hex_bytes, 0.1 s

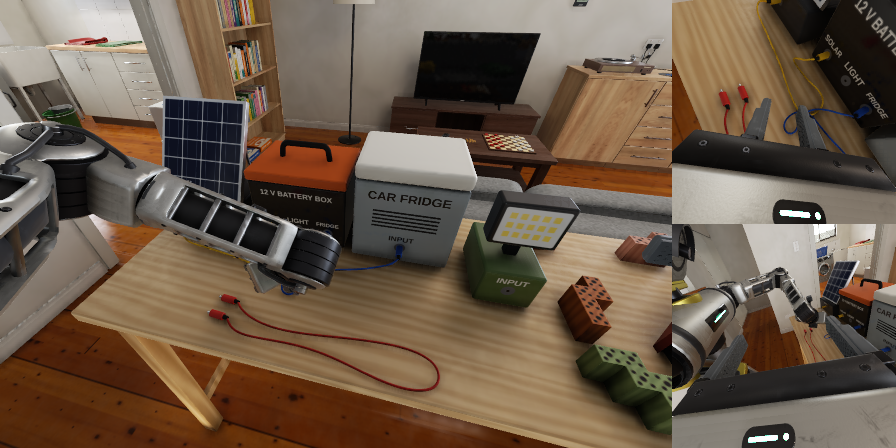R 221 137 87, -94 7 35, 35 5 94, 110. L -124 386 361, -46 67 58, 79 0 62, 36. Base. Camera 491, 0 62 78, 100 0 0

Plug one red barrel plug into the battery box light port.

80080080080080080000084F72485E8A77FE75BABE800800800
